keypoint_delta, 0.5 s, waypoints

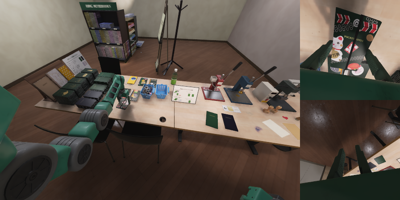R 353 515 -18, 16 98 13, -65 0 76, 30. L -244 694 652, 0 100 0, -96 0 27, 94. Base. Head 62 46. Camera 766, 0 72 70, 100 0 0

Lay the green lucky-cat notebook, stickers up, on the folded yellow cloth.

R500500500 L500464500525500529475500471 B499500500
